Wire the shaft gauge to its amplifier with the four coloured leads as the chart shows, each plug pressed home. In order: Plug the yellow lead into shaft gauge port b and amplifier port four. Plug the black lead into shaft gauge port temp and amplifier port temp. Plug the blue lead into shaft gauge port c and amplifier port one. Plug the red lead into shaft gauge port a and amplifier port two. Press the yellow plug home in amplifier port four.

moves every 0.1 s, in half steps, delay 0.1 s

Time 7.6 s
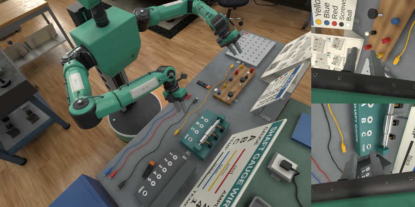C556 R510692362526586457576454454028e416632335 L601684451557572461444569546026e545659562

R498532494496514532500e561502536 L512536525533496512500
R498530496496514532500e559510536 L510536525533496514500
R498532496498514532500e557516536 L506538526533496514500
R498532496498514532500 L506536526533496514500
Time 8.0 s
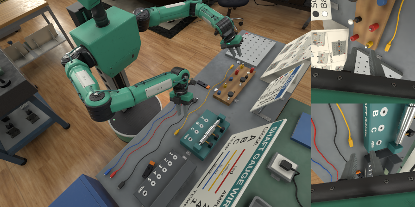C556 R510699361499588453580473446028e428632342 L604693456550585483437549560026e549660555

R498532496496516532500 L504536526533496514500
R498532498496514532500 L502536526533494514500
R498528500496512528500e555518548 L502536526533494514500
R500524500496512524500e547502549 L500534524531494514500e515500457
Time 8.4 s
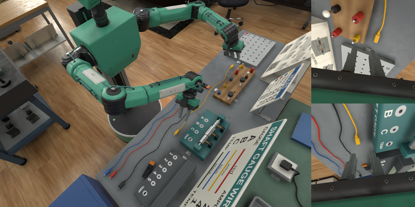C556 R510707361471583453578492438028e440637350 L605702462540591507430525567026e551662547

R498516500497508518500e539500543 L496530522529494514500e511502457
R498508500499506512500e526502528 L495524518525494512500e510506465
R496504500e515504517 L495520512519496509500
L497510508512498505500
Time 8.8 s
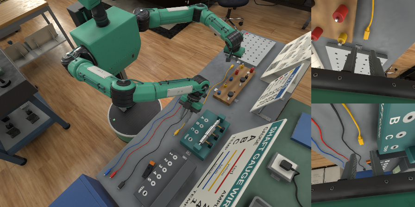C556 R511710361458578454574500433028e448637359 L605709467530591528426504567026e554662539

L496504506
hold
hold
hold
